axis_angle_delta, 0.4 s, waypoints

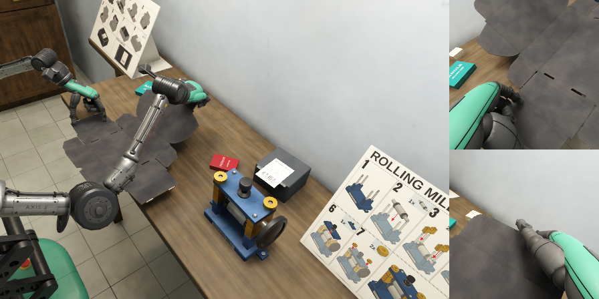R 707 -79 933, 11 31 -94, 95 25 19, 0, tips 64 96 80, 23 66 96, 5 67 101, -12 63 96, -30 56 83. L 462 135 839, -18 -29 -94, -93 37 6, 55, tips 15 1 125, 15 -94 125, 6 -44 74, -10 -41 66, -21 -39 59. Base. Camera 243 -793 1559, 49 54 -69, 78 -62 7

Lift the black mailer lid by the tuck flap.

right position: -8.0 -1.3 6.0; rotation: 0.02 -0.52 0.85 6.0; thumb: 0.0 -0.1 0.0; index: 0.0 0.0 0.0; middle: 0.0 0.0 0.0; ring: 0.0 0.1 0.0; little: 0.0 0.0 -0.1
left position: -0.1 0.1 -1.3; rotation: 0.38 0.93 0.02 2.9; gripper: 5.7; thumb: 0.0 0.0 0.0; index: -0.3 -0.4 -0.1; middle: 0.0 0.0 0.0; ring: 0.0 0.0 0.0; little: 0.0 0.0 0.0
base: 0.0 -0.1 0.0
